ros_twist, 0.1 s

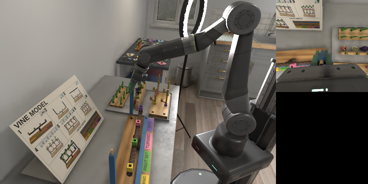R 458 -331 221, 30 -16 -94, -47 -88 0, 17. Base. Camera 742 434 692, -34 -79 -51, -93 37 4

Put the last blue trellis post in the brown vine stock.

twist: {linear: {x: -0.008, y: -0.002, z: -0.014}, angular: {x: 0.00, y: 0.00, z: 0.00}}
gripper: {position: 0.000}
cmd_vel: {linear: {x: 0.000, y: 0.000}, angular: {z: 0.00}}
